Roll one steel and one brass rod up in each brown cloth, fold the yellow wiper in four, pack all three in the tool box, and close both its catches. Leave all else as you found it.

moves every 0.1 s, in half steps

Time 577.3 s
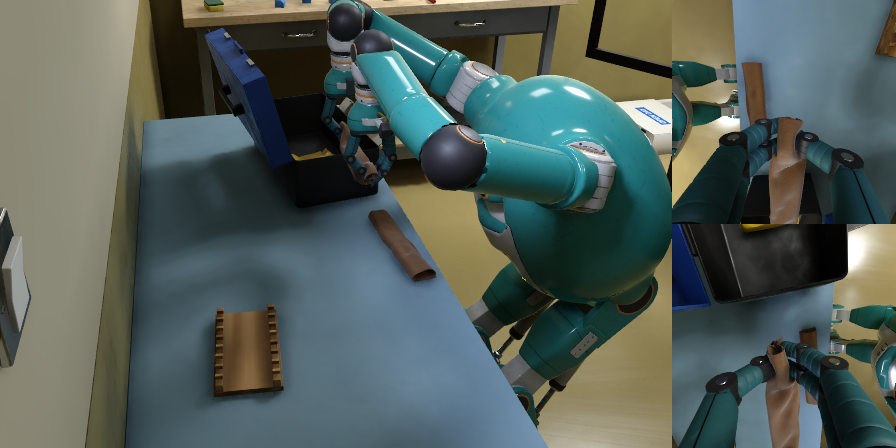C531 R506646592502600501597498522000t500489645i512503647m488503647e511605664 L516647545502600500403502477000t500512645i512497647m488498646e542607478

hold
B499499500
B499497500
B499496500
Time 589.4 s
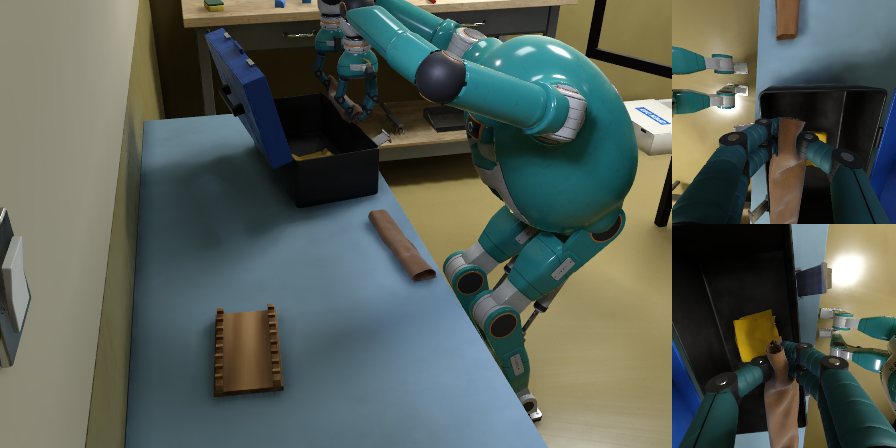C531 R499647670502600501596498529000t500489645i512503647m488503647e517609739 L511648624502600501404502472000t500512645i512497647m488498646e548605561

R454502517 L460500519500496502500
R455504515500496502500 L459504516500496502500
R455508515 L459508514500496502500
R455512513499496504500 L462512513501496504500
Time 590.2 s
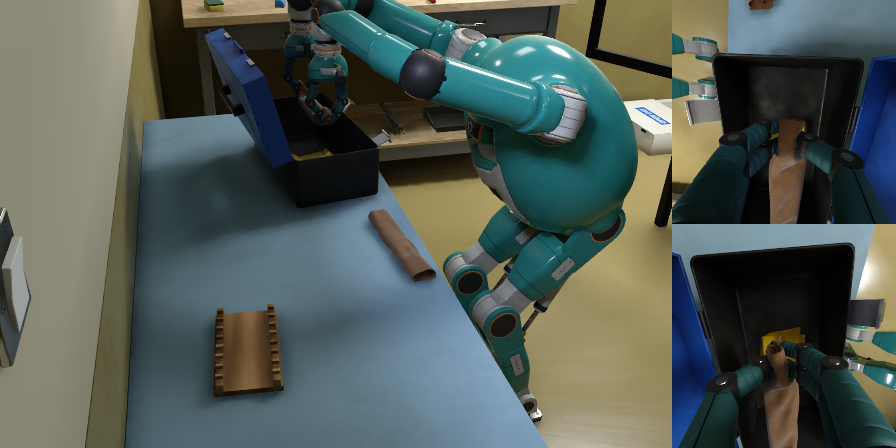C531 R478652675499600499594501534000t500489645i512503647m488503647e516612738 L493653630499600500406499466000t500512645i512497647m488498646e542608574

R461522509 L465522508499496504500
R469528507499498504500 L474526506499498504500
R481534503 L483534504499498504500
R489538501499500504500 L489538501499498504500
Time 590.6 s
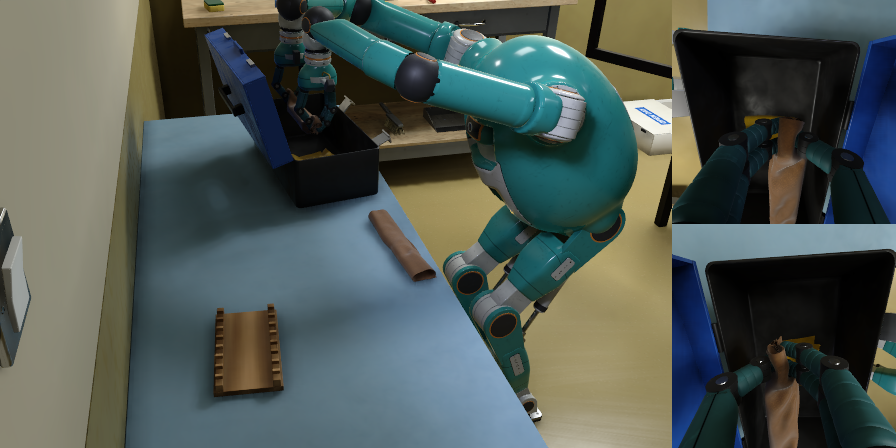C531 R471658677497600499593503536000t500489645i512503647m488503647e514616737 L487659632497600499407496464000t500512645i512497647m488498646e540611578

R492540500499500504500 L494540499499500504500
R494540500499500504500 L494540499
R496536499 L496538499500500502500
R498534500500500502500 L496536499499500504500
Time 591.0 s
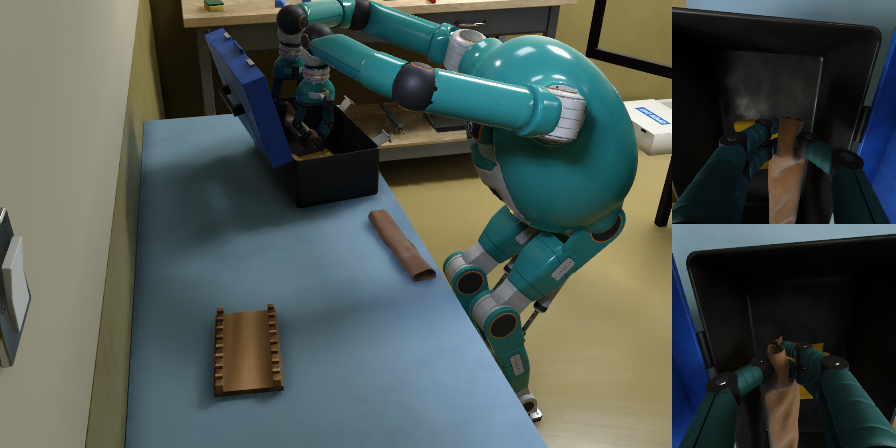C531 R470666676495600498593506536000t500489645i512503647m488503647e514619739 L486667632495600498407495465000t500512645i512497647m488498646e538616577

R498534500500500502500 L497534497
R498532500498500501500e500510506 L499532498
R498530501e502504507 L498530500
R500528502 L500528500
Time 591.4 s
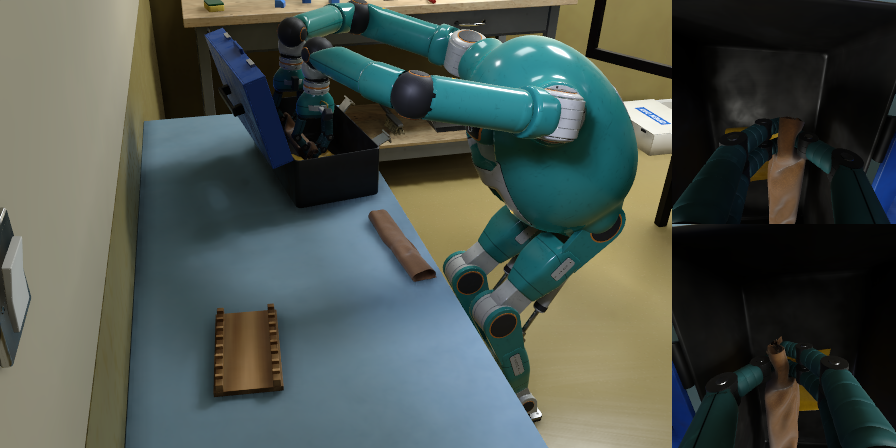C531 R469675676494600498593507536000t500489645i512503647m488503647e514622740 L485676631494600497407493465000t500512645i512497647m488498646e538619576

R500526500 L500526500
R500526500 L500524498
R500522500 L500522500
R500520502 L500520500
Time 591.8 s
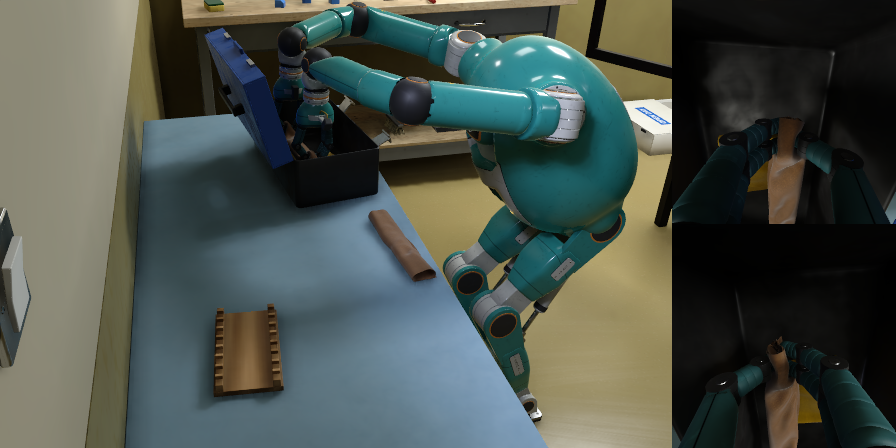C531 R469680676494600497593507536000t500489645i512503647m488503647e514624740 L485681631494600498407493465000t500512645i512497647m488498646e537622575

R500520502 L500518498
R500516502 L500516498
R500514500 L500514498
R500512502 L502514499
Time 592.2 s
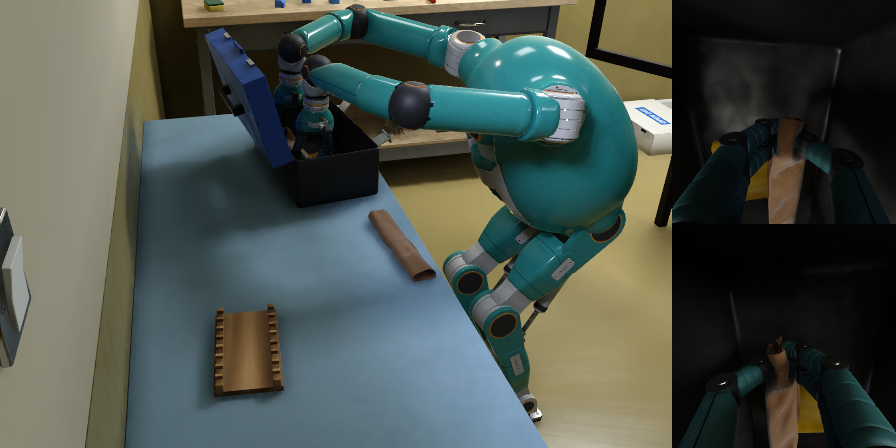C531 R469684676494600497593507536000t500489645i512503647m488503647e513626740 L485685631494600498407493465000t500512645i512497647m488498646e537624575

R500512502 L500512498
R499508504 L500508498
R500506502 L500506498
R500504502 L500504498
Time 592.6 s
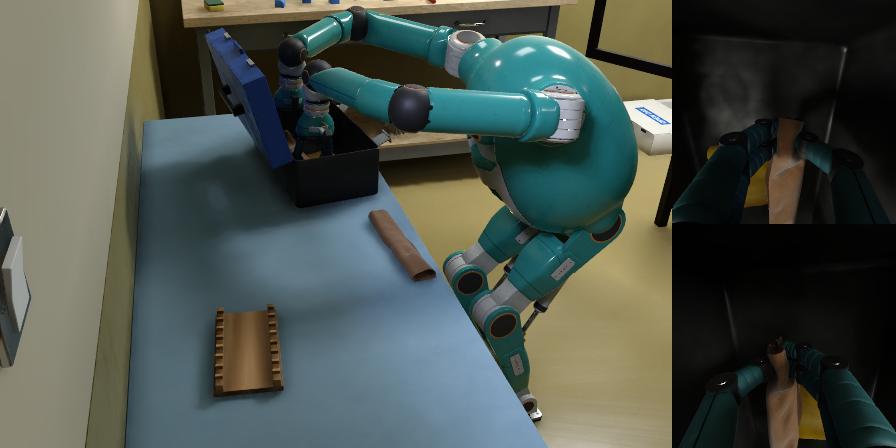C531 R469687677494600497593507536000t500489645i512503647m488503647e513627741 L485688631494600498407493465000t500512645i512497647m488498646e537626575

R500502502 L501502496
R500500502
hold
hold
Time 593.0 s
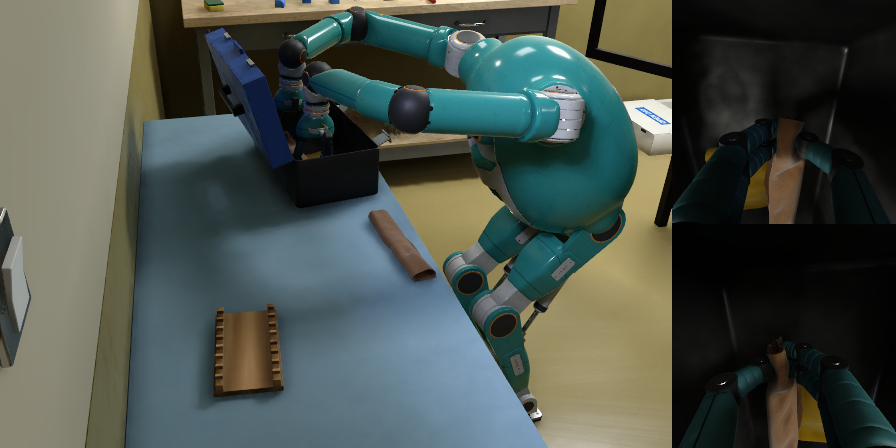C531 R469687677494600497593507536000t500489645i512503647m488503647e513627741 L485688631493600498407493465000t500512645i512497647m488498646e537626574

R500500502 L502502499
R499504504 L500504498500500498500
R499506504502500499500 L501506496
R499504504 L501504496500498498500
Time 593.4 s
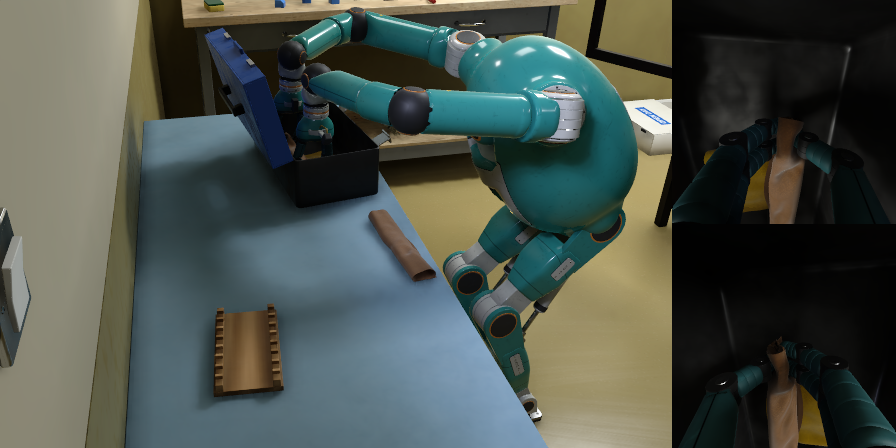C531 R469688677494600498593506536000t500489645i512503647m488503647e513628740 L485689631494600498407494465000t500512645i512497647m488498646e537627574

R500502502 L501502496
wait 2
L500498498500500500500
R500500502t500532480i500475485m500474484 L500500498t500469481m500524486
Rt500523487i500485491m500484490 Lt500478487i500516490m500514491
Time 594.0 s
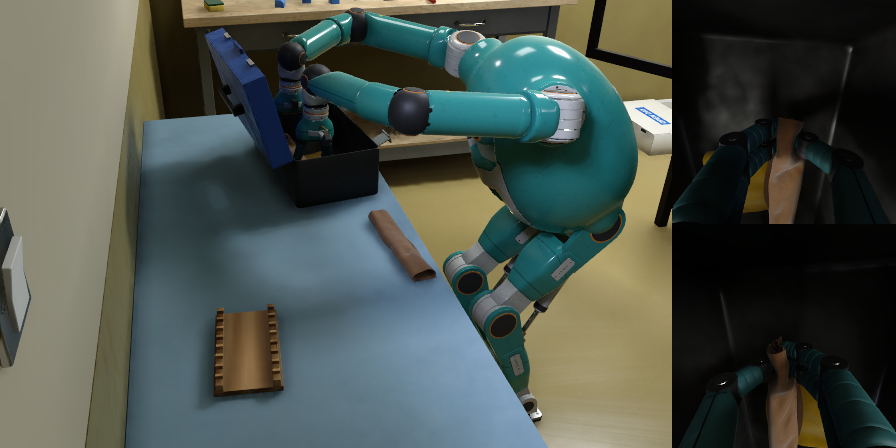C531 R469689677494600498593506536000t500489645i512503647m488503647e513628740 L485690631495600498407494465000t500512645i512497647m488498646e537627574

Rt500503496i500504497m500504497 Lt500497497i500496498m500495498
Rt500489500i500518500m500518500 Lt500511500i500482500m500481500
Rt500486501i500520500m500520500 Lt500514501i500480500m500479500
Rt500484502i500519501m500518501 Lt500515502i500482501m500481501
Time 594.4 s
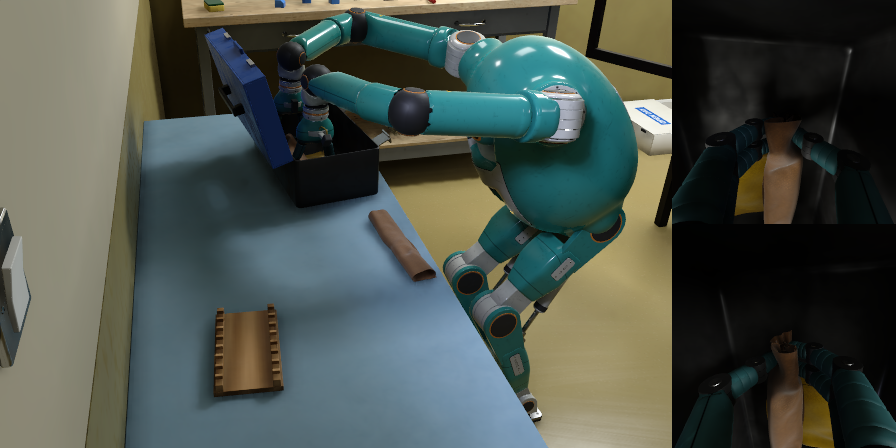C531 R469689677494600498593506536017t500482645i512516646m488516646e513628740 L485690630495600498407494464018t500519645i512484646m488484646e537627574

R500500498499500498500t500493501i500508501m500508500 Lt500506501i500492500m500492501
Rt500499500m500502500 Lt500501500i500498500m500499500
R500500500500500500500i500499500 Li500501500
Rm500499500
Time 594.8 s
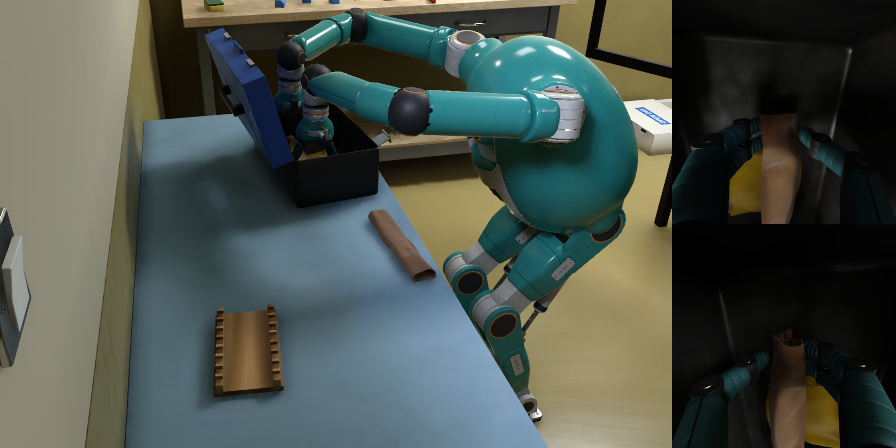C531 R469689677495600498593505536032t500475646i512524647m488524646e513628740 L485690630495600498407494464032t500525645i512476646m488476646e537627574

Lt500499500
hold
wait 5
R500496500 L500496500
R500492500 L500492500
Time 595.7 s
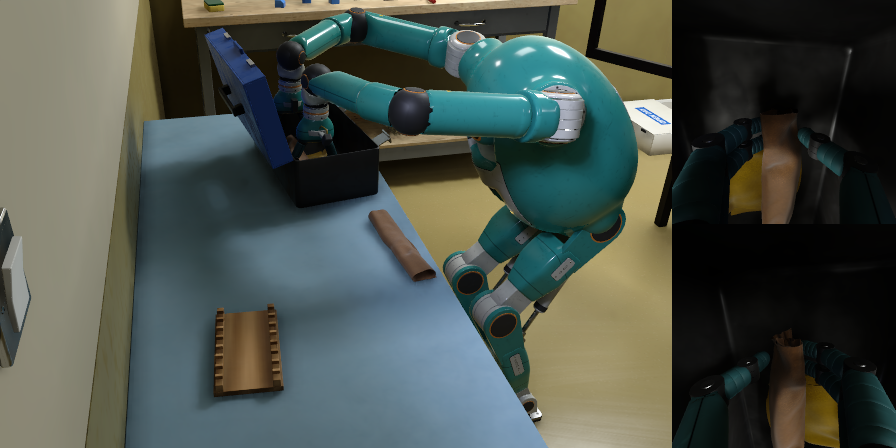C531 R469689677495600498593505536031t500476646i512523646m488523646e513628740 L485690631495600498407494464030t500524645i512477646m488477646e537627574

R500486500 L500486500
R502480500 L502480500
R502474500 L502474500
R502470500 L502470500
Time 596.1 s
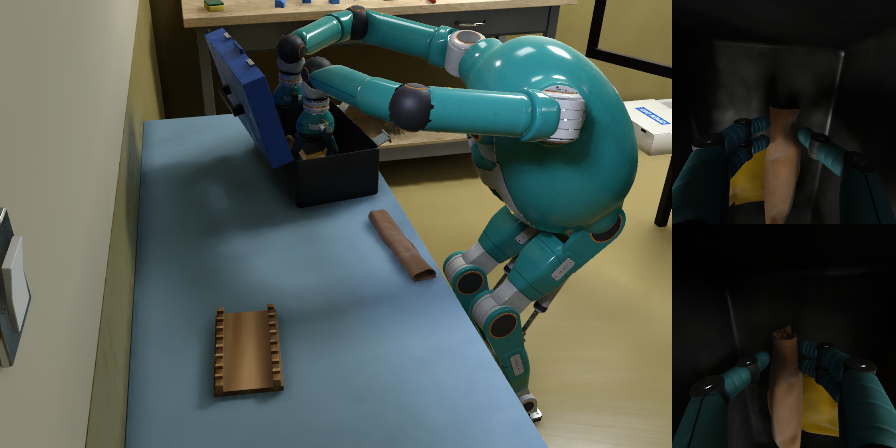C531 R469684677495600498593505536030t500476646i512523646m488523646e513626740 L486685631495600498407494464030t500524645i512477646m488477646e537625574

R500464500 L502464500
R502462500 L502462500500500498500
R504460501500500498500e504478499 L504460501
R506458501 L505458503
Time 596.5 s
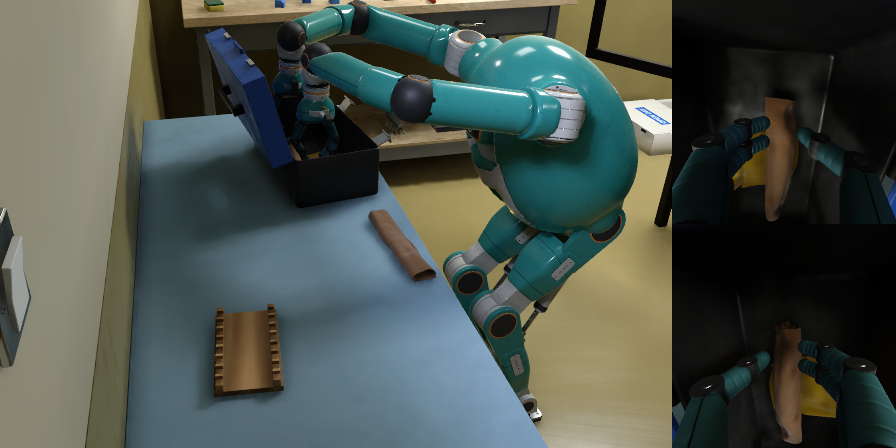C531 R469675677495600498593505536030t500476646i512523646m488523646e514623740 L486676631495600498407495464030t500524645i512477646m488477646e538621575

R506458501 L505458503
R506460501500500498500 L503460503500500498500
R504462501 L504462501
R504464499 L505464503
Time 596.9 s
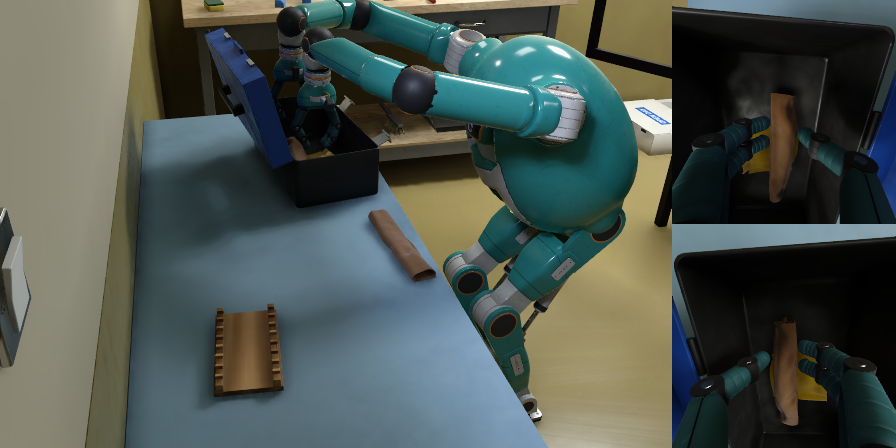C531 R470668678496600498593504536030t500476646i512523646m488523646e514619740 L487669631496600499407496464030t500524645i512477646m488477646e538617576

R504474501 L504472501
R502482500 L502482500
R500490500 L500492500
hold
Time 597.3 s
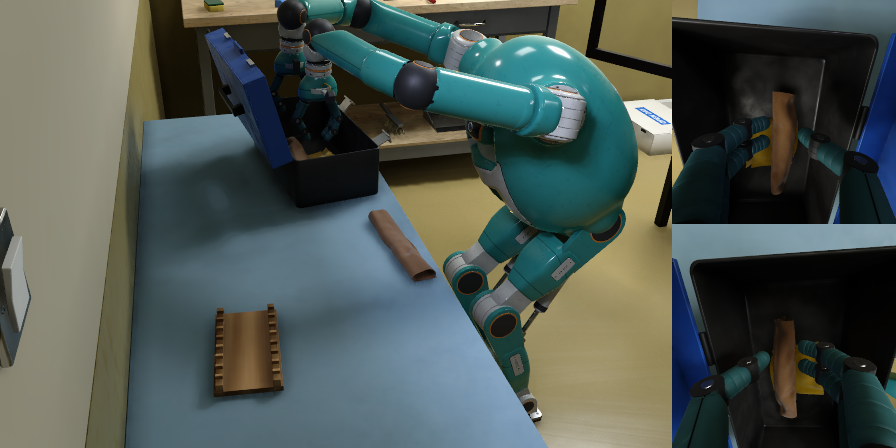C531 R471663678496600498593504536030t500476646i512523646m488523646e515618739 L488664632496600499407496464030t500524645i512477646m488477646e539614576

hold
hold
R507494498500500498500t500491500i500508500m500509500 L507492496500500498500t500509500i500491500m500491500
R515486491501500496500t500484500i500516500m500516500 L515484489501500496500t500516500i500484500m500484500
R523472483501500494500 L523472481501500496500e512480478
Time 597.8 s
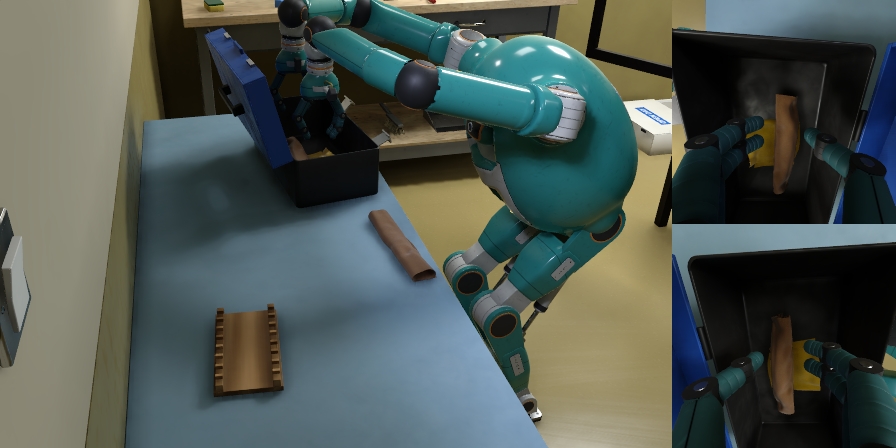C531 R473661677498600499593502536050t500465646i512533647m488533647e514617739 L490662630498600499407498464050t500534646i512467647m488467646e539614575

R531466475503500495500 L532468473501500494500m500491500e517480467
R537466460503502497500 L540468456503500495500e524482446
R546476441501502496500 L545476437501502494500
R548484423501502496500e489482452 L545484421
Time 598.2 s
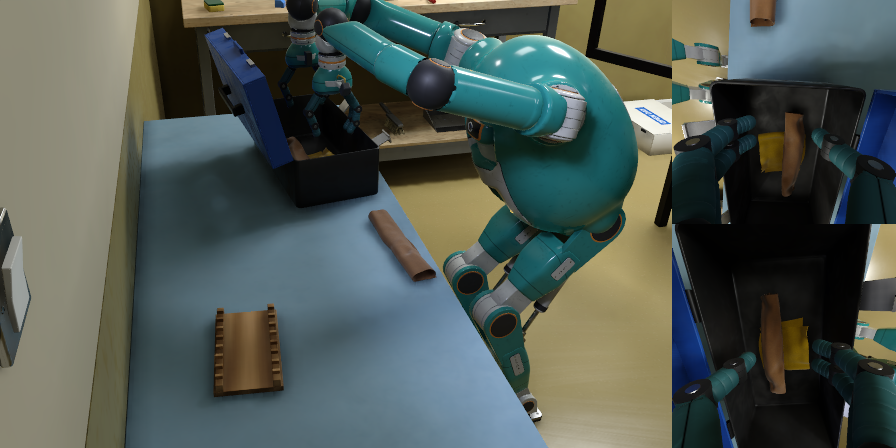C531 R480655669501600500594499535062t500460646i512539646m488539646e513614733 L497656622501600500406501465061t500540645i512461646m488462646e544610564

R551496414500502498500e488484443 L547496411500504498500
R550500409 L546502406
R550500409500502500500 L544502406
R548500409500504500500 L544500408500502498500
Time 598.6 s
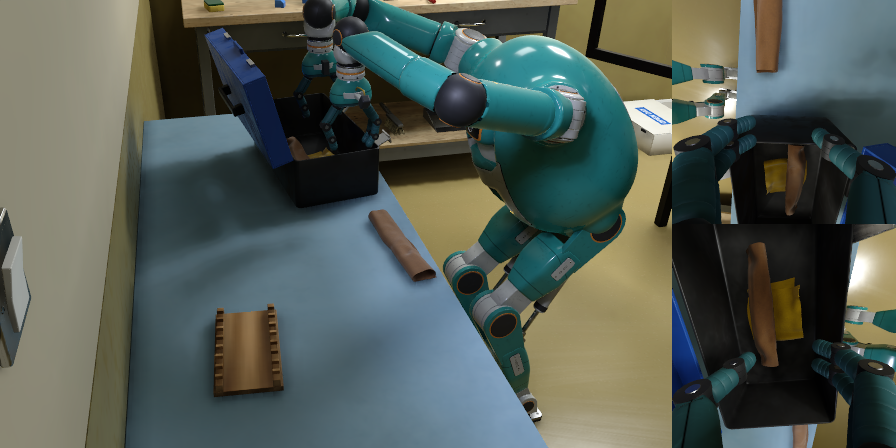C531 R493655648501600501594498533062t500460646i512539646m488539646e510612720 L508656599501600501406501467061t500540645i512461646m488462646e555611546

R548500409498504500500e495490429 L546500406500504498500
R550500409e500486426 L546500406
R552502410500502500500 L546502406498504500500
R550506409500504500500 L546508408
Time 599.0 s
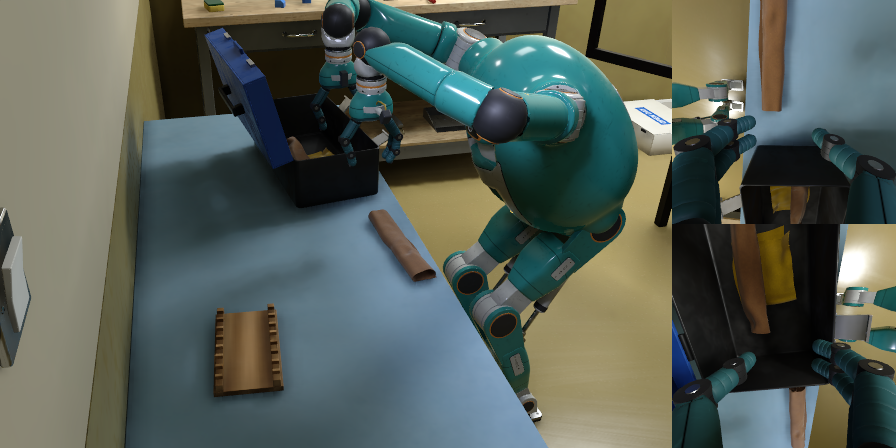C531 R503655628501600501595498531062t500460646i512539646m488539646e510609703 L518656579501600501405501469061t500540645i512461646m488462646e570612531

R548512409 L544514408
R548516409e515500417 L544518408500502498500
R548520409498502500500e520502414 L543520410
R547522411e523506415 L543520410500502500500
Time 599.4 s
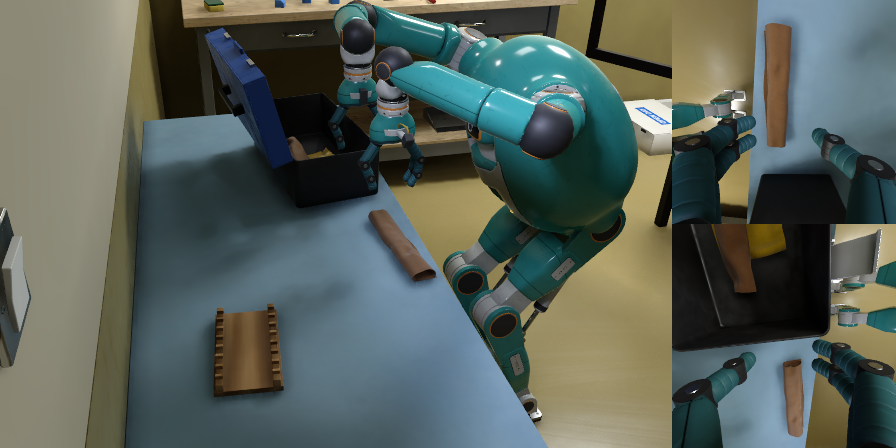C531 R514659608502600501596498529062t500460646i512539646m488539646e513610684 L528660560502600501404502470061t500540645i512461646m488462646e587615521

R547522413500502500500e530508415 L543522410500502500500
R544520416e535506420 L540522415500502500500
R542526422 L538524423
R532536440498502501500 L530534439
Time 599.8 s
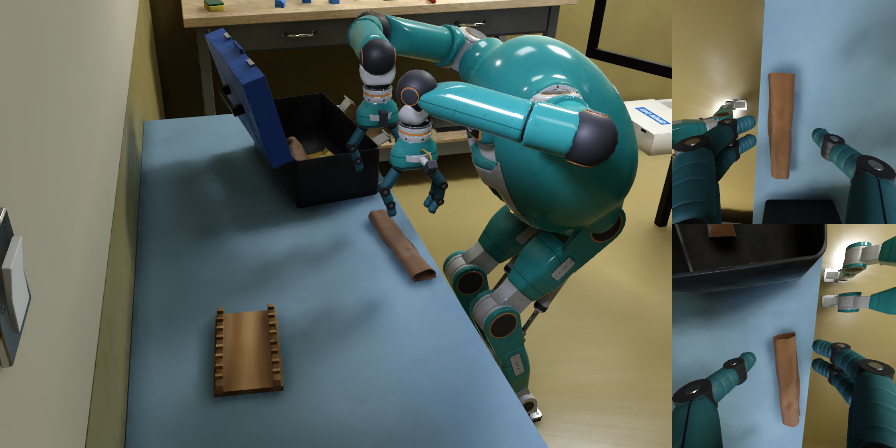C531 R523664591502600501596498529062t500460646i512539646m488539646e520612666 L536665542501600501404502471061t500540645i512461646m488462646e604616516

R521546458 L521546458498502500500
R513552474 L511552474
R509552482500500500500 L507550481500500500500
R508544485 L505544487
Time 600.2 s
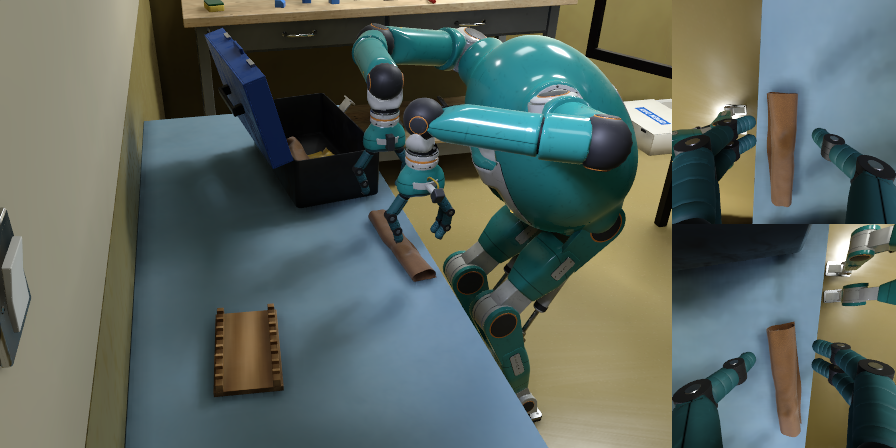C531 R525674586502600501596498528062t500460646i512539646m488539646e522618660 L539675537502600500404502472061t500540645i512461646m488462646e610618515

R507534489 L507534489
R503524495 L504524493
R501518496 L501516496
R500510498 L500510498
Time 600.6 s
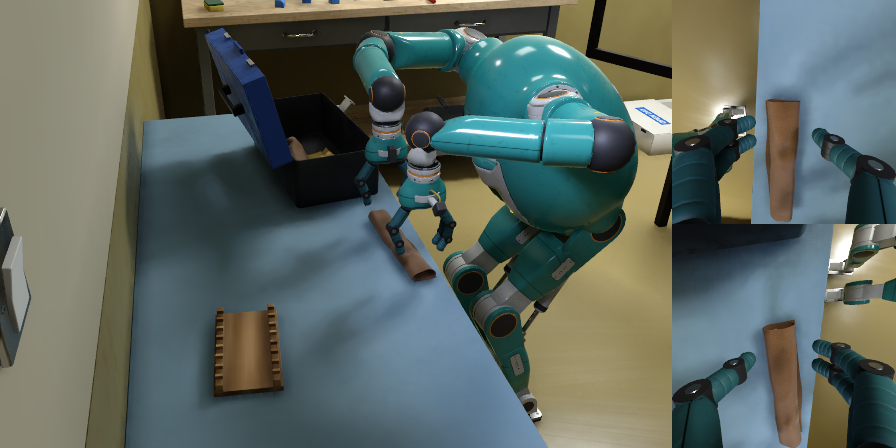C531 R526680584502600501596498528062t500460646i512539646m488539646e523622658 L540681535502600501404502472061t500540645i512461646m488462646e611619515

hold
hold
hold
R500504500t500503500i500498500m500498500 L500502502t500497500i500502500m500502500
R500508500t500512498i500491499m500491499 L500508502t500489498i500508499m500508499
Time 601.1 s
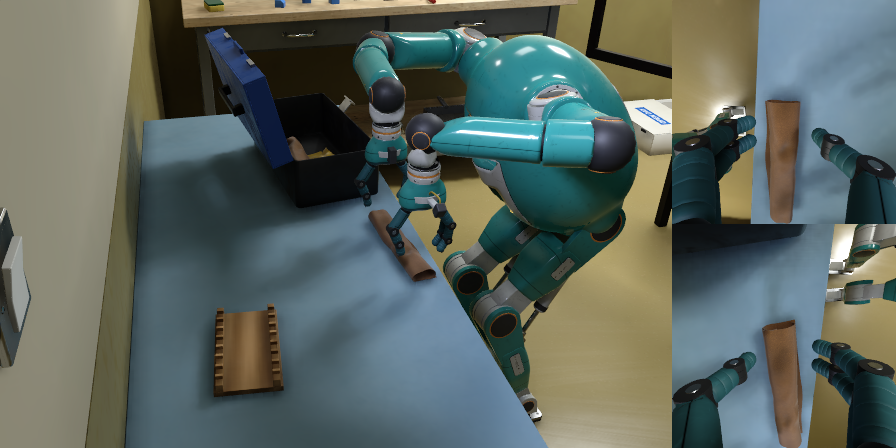C531 R526680584501600500596498528060t500461646i512538646m488538646e523622658 L540681535502600501404502472059t500538645i512462646m488462646e611619515

R498514501t500505500i500496500m500496500e500498500 L500514502t500495500i500503500m500503500
R498518501t500499500i500500501m500500501e498504501 L501520502t500501500i500500501m500500501
R498522501i500503501m500503501e496510501 L501522502t500505501i500498501m500497501
R500524502 L500522502
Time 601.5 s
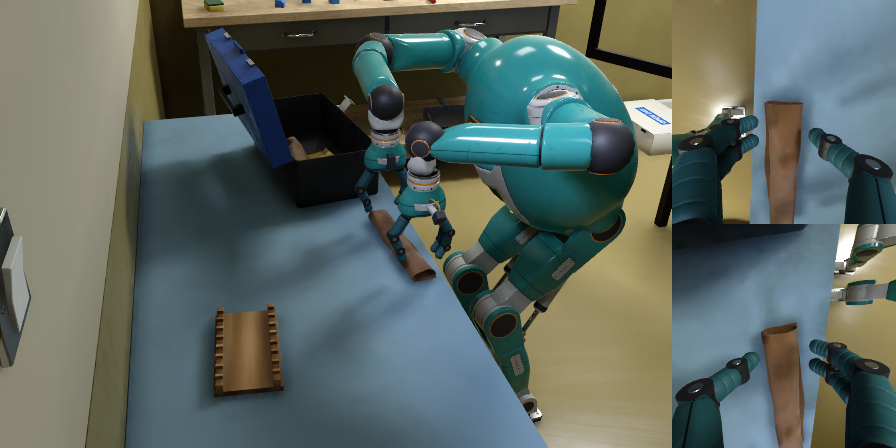C531 R526685584501600501596498528055t500463645i512536647m488536647e522623658 L540685535502600501404502472056t500537645i512464647m488464647e611619515

R500524500 L500522500
R500524500 L500524500
R500524500 L500524500
R500522500 L500522500
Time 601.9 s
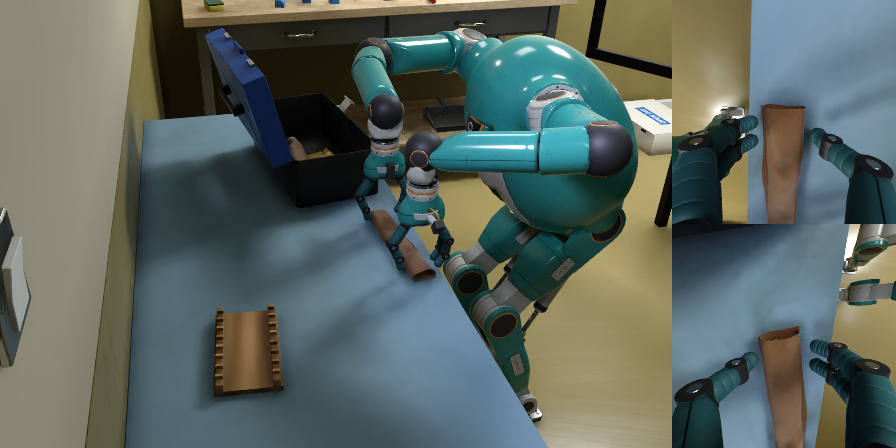C531 R526689584502600500596498528056t500463645i512536647m488536647e522626658 L540690535502600501404502472057t500537645i512464647m488464647e610620514

R500520500 L500520500
R500518500 L500516500
R500512500 L500512500
R500508500 L500508500
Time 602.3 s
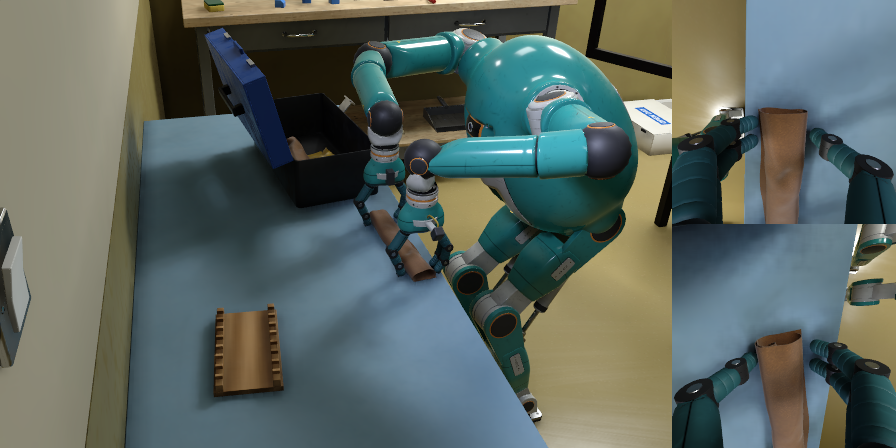C531 R526693584502600500596498528056t500463645i512536647m488536647e521628658 L540694535502600501404502472057t500537645i512464647m488464647e610621514

hold
hold
Rt500504500i500496500m500496500 Lt500496500i500504500m500504500
Rt500505500i500495500m500495500 Lt500495500i500505500m500505500
Ri500495500 Li500505500m500505500
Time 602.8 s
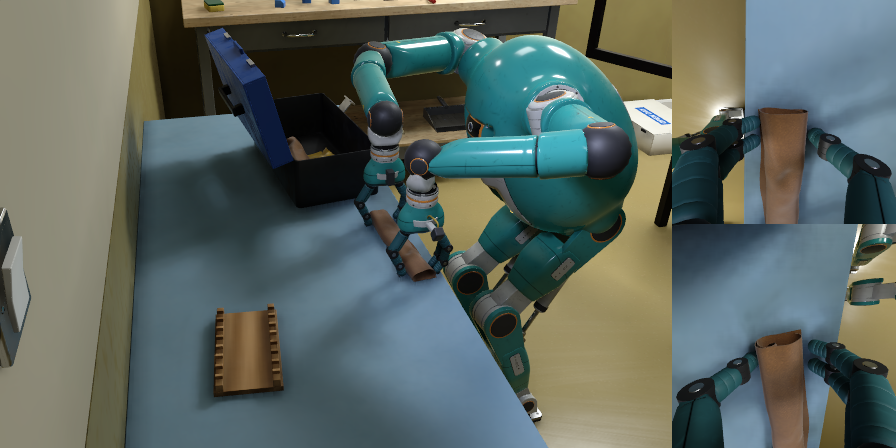C531 R526693584502600500596498528051t500465645i512533647m488534647e521628658 L540694535502600501404502472051t500535645i512467647m488467647e610621514

Rt500505500i500495500m500494500 Lt500495500i500506500m500506500
Rt500505500i500495500m500495500 Lt500495500i500506500m500506500
Rt500505500i500494500m500494500 Lt500495500i500506500m500506500
Rt500505500i500494500m500494500 Lt500495500i500506500m500506500
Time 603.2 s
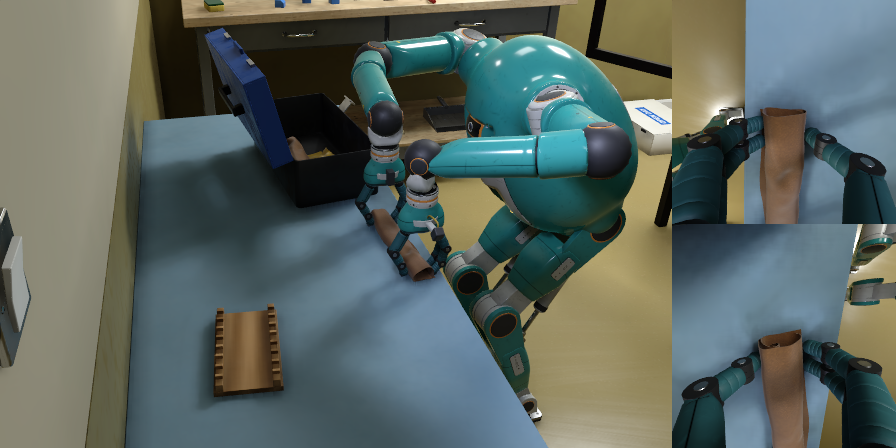C531 R526693584502600500596498528041t500470645i512528647m488528647e521628658 L540694535501600500404502472040t500530646i512473647m488473647e610621514

Rt500505500i500494500m500494500 Lt500495500i500506500m500506500
Rt500505500i500494500m500494500 Lt500495500i500506500m500506500
Rt500505500i500494500m500494500 Lt500495500i500506500m500506500
Rt500505500i500494500m500494500 Lt500495500i500506500m500506500
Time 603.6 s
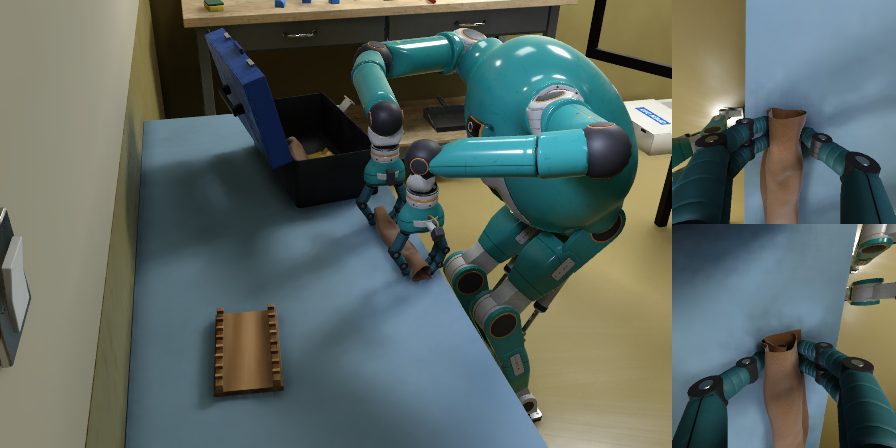C531 R526693584501600500596498528032t500474645i512522647m488524647e521628658 L540694535501600500404501472030t500526646i512479647m488479647e610621514

Rt500505500i500494500m500494500 Lt500495500i500506500m500506500
Rt500505500i500494500m500494500 Lt500495500i500506500m500506500
Rt500505500i500494500m500494500 Lt500495500i500506500m500506500
Rt500505500i500494499m500493499 Lt500495500i500506500m500506500
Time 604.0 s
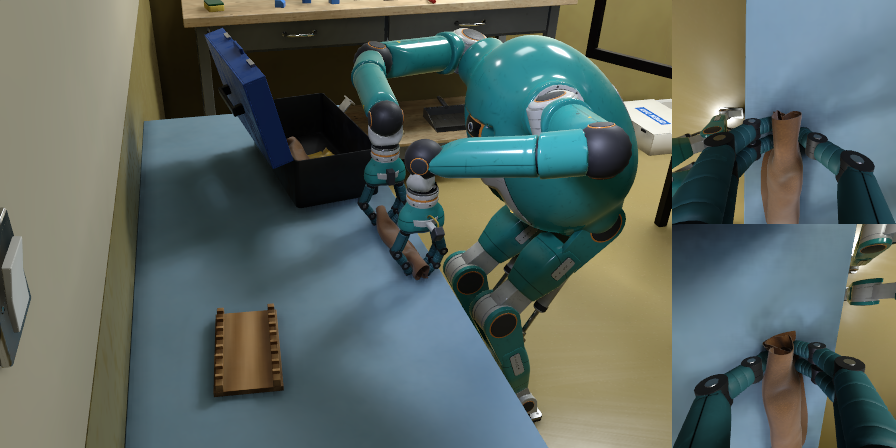C531 R526693584502600500596498528019t500480646i512515647m488519647e521628658 L540694535501600500404501472017t500521646i512486647m488486647e610621514

Rt500505500i500494499m500493499 Lt500495500i500506500m500506500
Rt500505500i500494500m500493499 Lt500494500i500506500m500507500
Rt500505500i500495500m500494500 Li500506499m500507499
Rt500506500i500495500m500494500 Lt500494499i500506499m500507499
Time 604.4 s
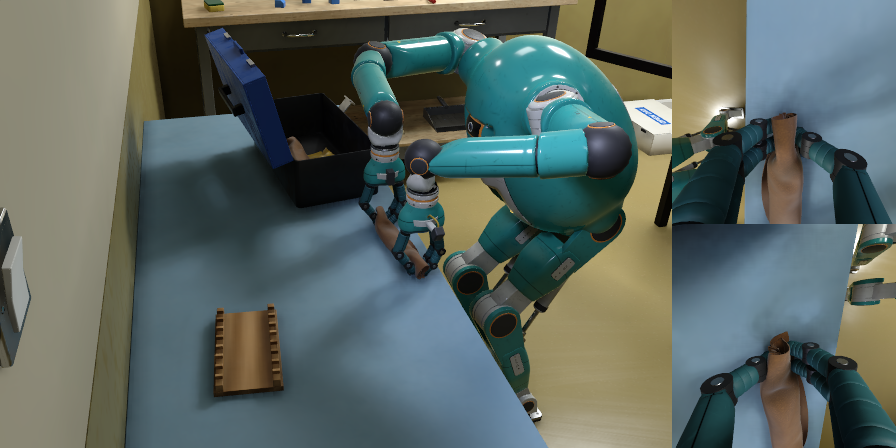C531 R526693584501600500596499528010t500485646i512509647m488514647e521628658 L540694535502600501404502472005t500515646i512493647m488492647e610621514

Rt500506500i500494500m500493500 Lt500494499i500506499m500507499
Rt500506500m500493499 Lt500494500i500505500m500506500
R498504500t500507499i500494500m500492499 Li500505500m500506499
Rt500508499i500494499m500491498 L498504500t500492497i500507497m500508497
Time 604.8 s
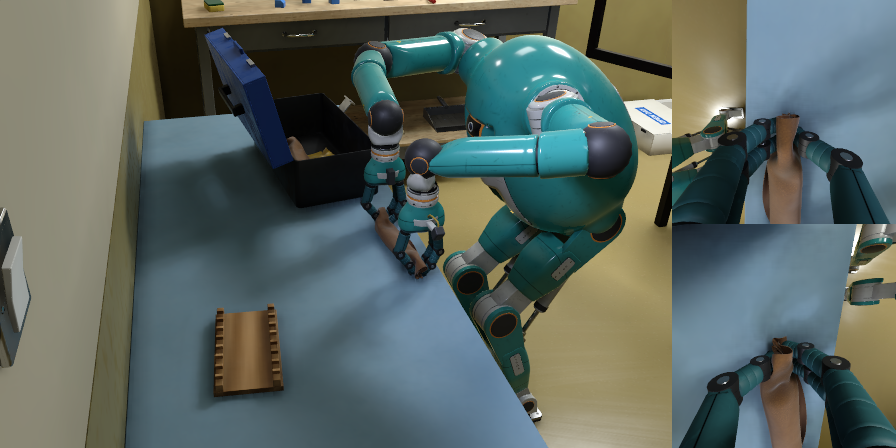C531 R526692584502600500596498528003t500488647i512505648m488511648e521628658 L540693535501600501404502472002t500514647i512495648m488494648e610621514

Rt500509496i500494497m500491496 Lt500478489i500518491m500518491
Rt500522489i500484491m500481491 Lt500468480i500526484m500527484
Rt500532480i500475485m500473485 Lt500466478i500528483m500529482
Rt500534477i500472483m500471484
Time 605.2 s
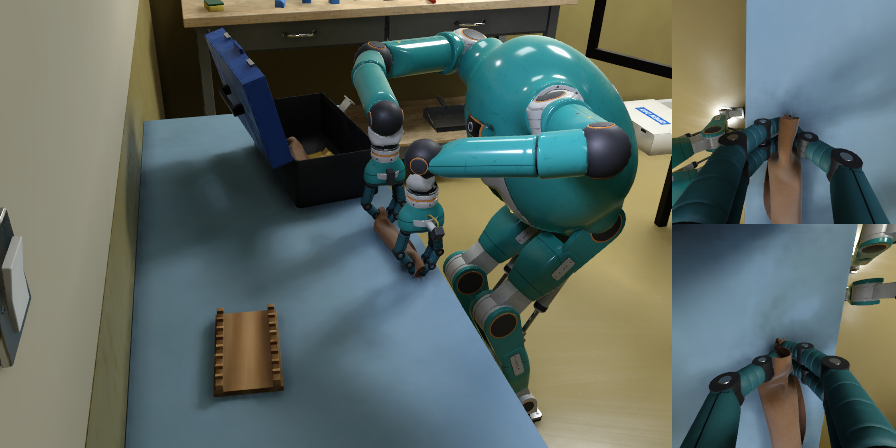C531 R526693584501600500596499528000t500491646i512504647m488507646e522628658 L540694536502600501404502472000t500512646i512496647m488496647e610621514

Ri500473484m500473485 Lm500528483
Rt500533478
Rm500476486
hold
R498504501
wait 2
R496504501
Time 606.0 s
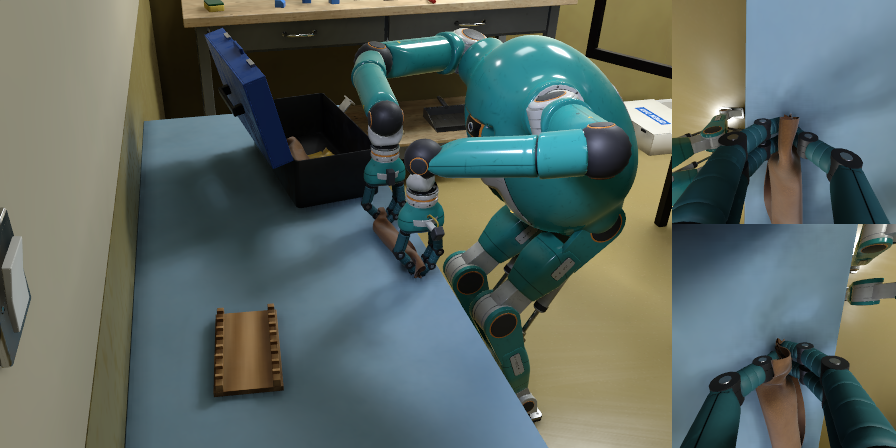C531 R526693584502600500596498528000t500491646i512504647m488505646e522628658 L540694536502600501404502472000t500512646i512496647m488496647e610621514

hold
hold
hold
L499504498
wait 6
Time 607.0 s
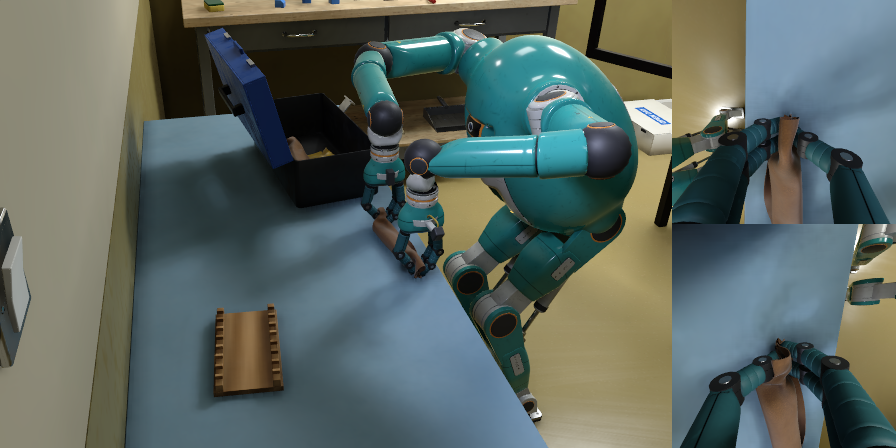C531 R526693584502600500596498528000t500491646i512504647m488505646e522628658 L540694535502600501404502472000t500512646i512496647m488496647e610621514

hold
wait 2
R496500501 L496500499
R496496499 L496496499500498500500
R499490498500500500500 L496490501
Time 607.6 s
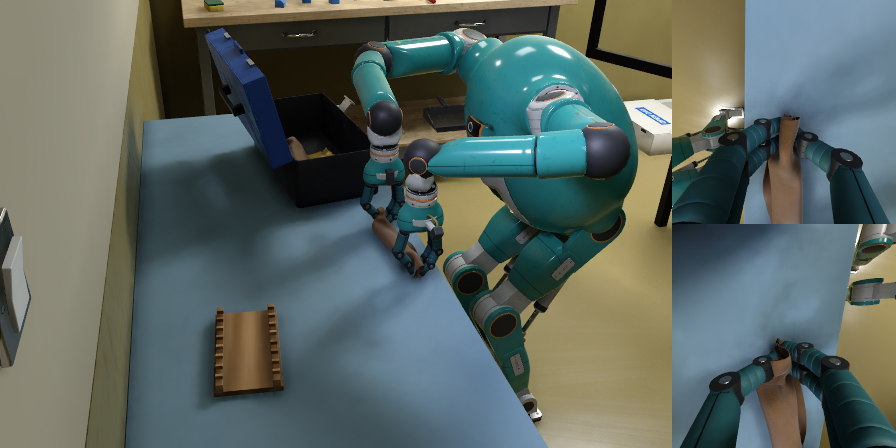C531 R526692584502600500596498528000t500491646i512504647m488505646e522628658 L539693536502600501404502472000t500512646i512496647m488496647e609621514

R500484498500498500500 L497484503
R500480498 L497480503
R501478496m500477487 L497478503
R499476496 L495478503
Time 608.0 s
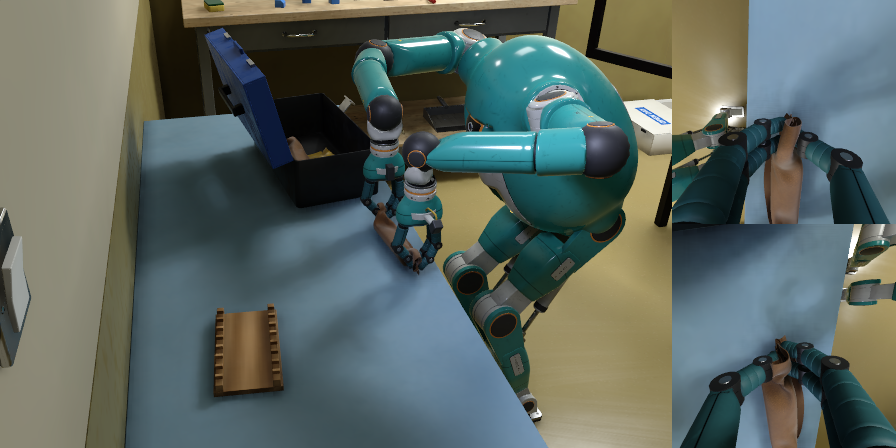C531 R526689583502600500596498529000t500491646i512504647m488504645e522627658 L539690536502600501404502472000t500512646i512496647m488496647e609621514

R497476497 L495476503
R496476499 L495476503
R496476501e502482500 L495476503
R494476500e502484500 L493476502
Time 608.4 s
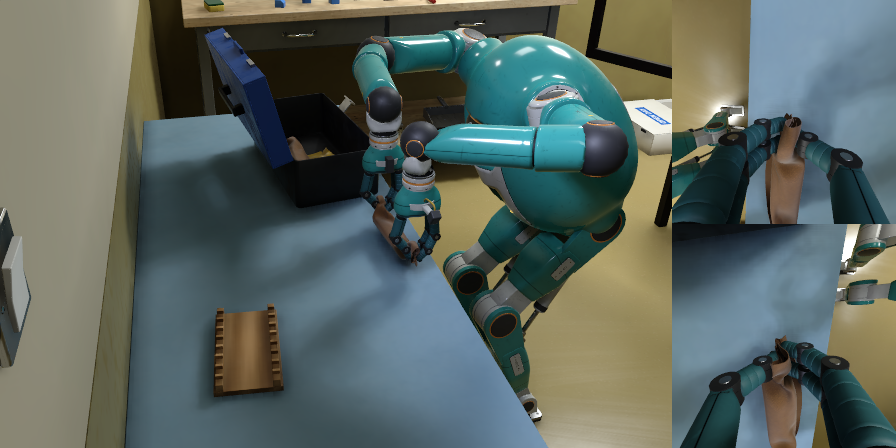C531 R525685583502600500596498529000t500491646i512504647m488504645e523624657 L538686537502600501404502471000t500512646i512496647m488496647e608620515

R492476500e504488501 L493476502
R491478502e502488499 L494478500
R493478502e501488502 L494478500e495492503
R493478502e501488504 L491478502
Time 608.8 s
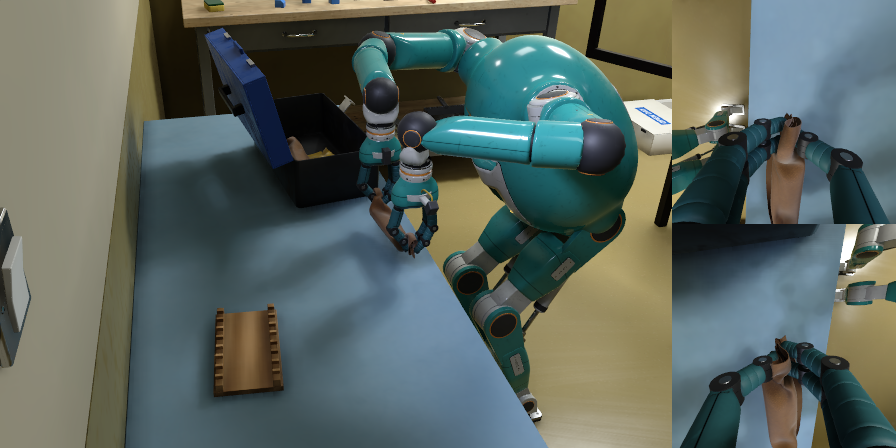C531 R523679583502600501596498529000t500491646i512504647m488504645e523622657 L536680537502600501404502471000t500512646i512496647m488496647e607619515

R491478502 L491478502
R491482502 L496482501
R496484501 L496484501
R498488501 L496488501
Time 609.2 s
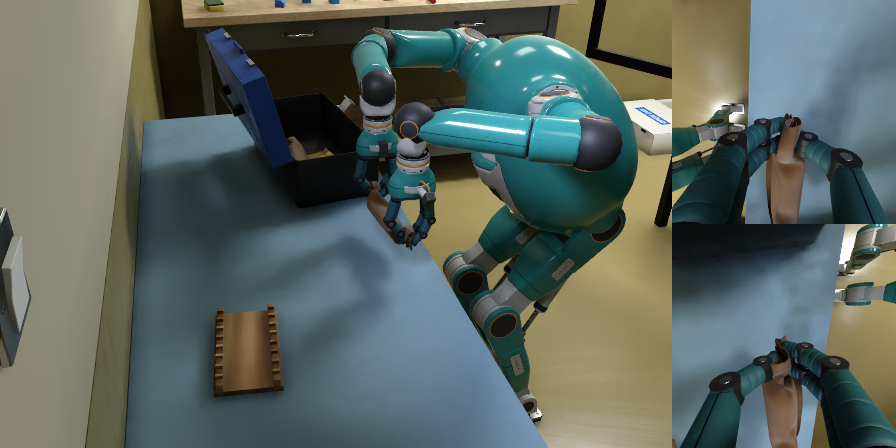C531 R522676583502600500596498529000t500491646i512504647m488504645e524620658 L535677537502600501404502471000t500512646i512496647m488496647e606618515

R498492501
L500496500
L500498500
R500498500
hold
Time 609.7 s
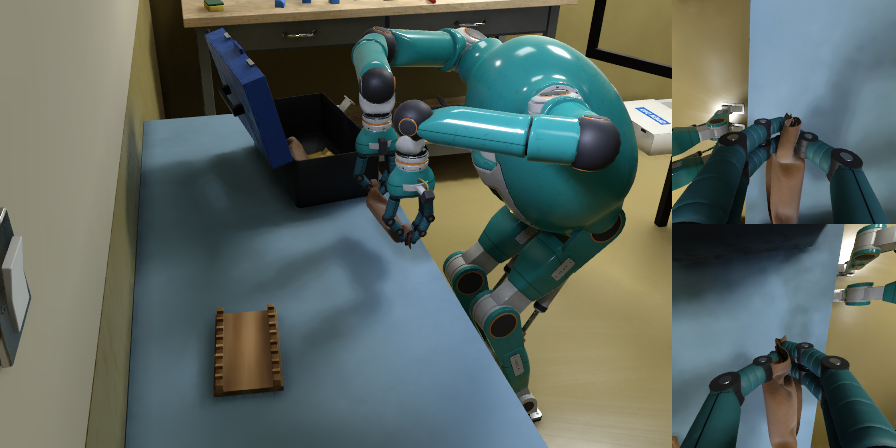C531 R521675583502600500596498529000t500491646i512504647m488504645e524619658 L534676537502600501404502471000t500512646i512496647m488496647e605618515

L500498500
R500494502 L500494502
R497490503 L499490504
R496486507 L497484505
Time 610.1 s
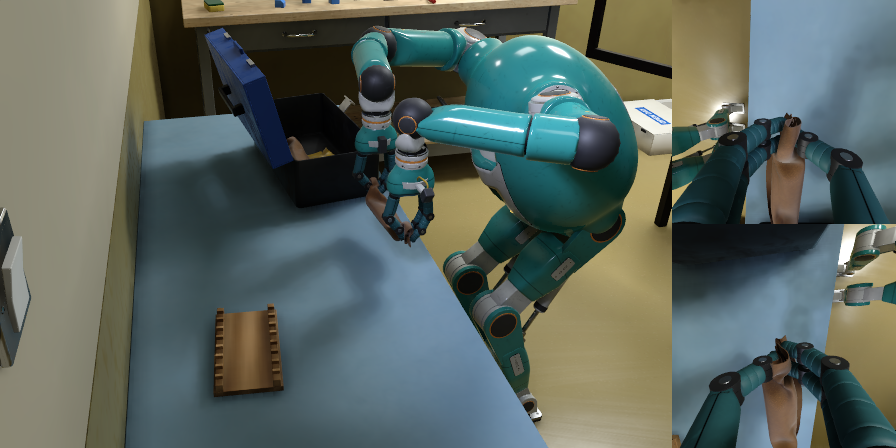C531 R521674584502600501596498529000t500491646i512504647m488504645e524619658 L534675538502600501404502471000t500512646i512496647m488496647e605618515

R496482507 L496480507
R496476509 L496476509500498500500
R493470511 L495472511
R493466513 L493468513
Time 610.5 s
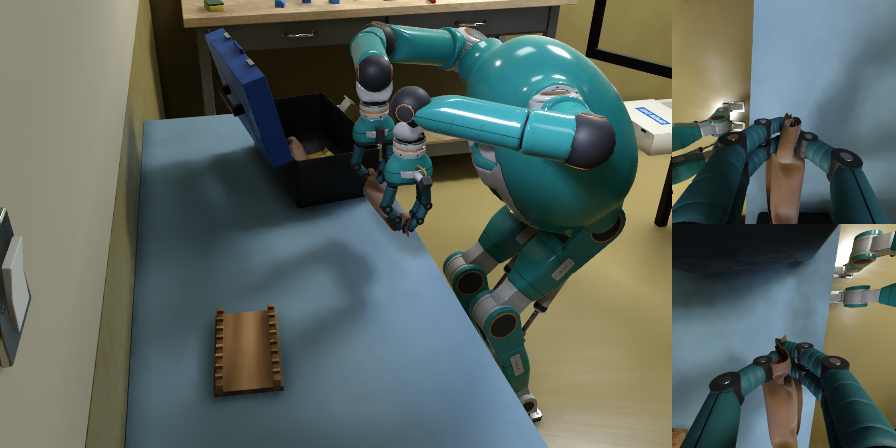C531 R520668586502600500596498529000t500491646i512504647m488504645e523617660 L533669540502600501404502471000t500512646i512496647m488496647e603617516

R492462515 L492462515
R490458516 L492456516
R489454518500498500500 L491454518
R486450521e500468516 L489450520
